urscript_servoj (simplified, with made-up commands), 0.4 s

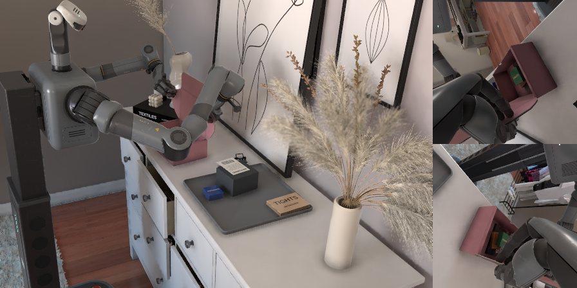R joints 49 51 -22 96 106 -99 -118, 616 -153 1159, 42 43 -79, -87 45 -21, 4, tips 17 34 123, 24 52 124, 6 57 125, -14 59 121. L joints 33 58 -18 85 -67 82 31, 614 186 1155, 63 -54 -56, 75 62 24, 11, tips 17 -29 123, 24 -54 124, 6 -60 124, -14 -62 121. Torso joints 772. Base. Camera -302 -1630 1922, 48 75 -45, 85 -53 3
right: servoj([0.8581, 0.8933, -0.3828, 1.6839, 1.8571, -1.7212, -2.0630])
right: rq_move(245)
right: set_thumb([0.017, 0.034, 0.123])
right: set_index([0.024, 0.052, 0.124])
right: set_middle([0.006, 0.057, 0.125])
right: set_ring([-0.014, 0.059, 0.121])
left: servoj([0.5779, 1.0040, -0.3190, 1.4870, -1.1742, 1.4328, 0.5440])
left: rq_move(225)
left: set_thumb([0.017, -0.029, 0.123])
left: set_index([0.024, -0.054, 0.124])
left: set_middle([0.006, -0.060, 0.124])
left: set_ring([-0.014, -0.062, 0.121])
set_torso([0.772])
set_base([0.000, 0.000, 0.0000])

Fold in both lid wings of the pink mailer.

right: servoj([0.8252, 0.9075, -0.3617, 1.7219, 1.8739, -1.6856, -1.9574])
right: rq_move(255)
right: set_thumb([0.018, 0.046, 0.120])
right: set_index([0.023, 0.045, 0.121])
right: set_middle([0.006, 0.051, 0.122])
right: set_ring([-0.014, 0.056, 0.120])
left: servoj([0.5645, 1.0321, -0.3204, 1.5433, -1.1831, 1.4026, 0.6702])
left: rq_move(255)
left: set_thumb([0.018, -0.041, 0.120])
left: set_index([0.023, -0.047, 0.121])
left: set_middle([0.006, -0.055, 0.123])
left: set_ring([-0.014, -0.061, 0.120])
set_base([0.000, 0.000, -0.0004])
